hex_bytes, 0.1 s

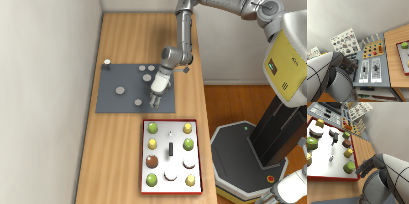R 32 1136 768, -1 100 0, -53 -1 -85, 76, tips 11 5 134, 26 97 135, 7 97 135, -11 43 71. L 377 906 245, 0 100 0, 85 0 52, 104, tips 9 10 133, 25 -112 135, 6 -113 135, -11 -113 131. Base. Camera 1268, 0 83 55, 100 0 0

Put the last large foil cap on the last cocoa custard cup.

7796FB824800800800447800800800800800800800800800800800800800800800800800800000800800800800800800800800800800800800800800800
